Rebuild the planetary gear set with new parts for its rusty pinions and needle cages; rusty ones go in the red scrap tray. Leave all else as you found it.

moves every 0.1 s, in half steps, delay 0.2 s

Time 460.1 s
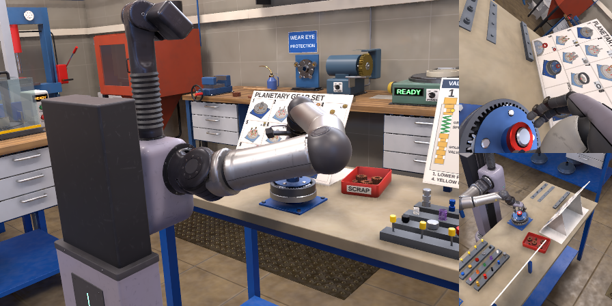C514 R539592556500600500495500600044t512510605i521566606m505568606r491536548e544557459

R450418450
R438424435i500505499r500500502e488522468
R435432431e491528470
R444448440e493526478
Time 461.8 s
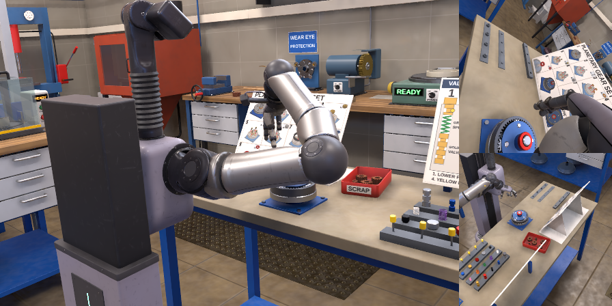C514 R524569539500600500495500600081t513489603i520588605m505589606r492534555e540560452

done
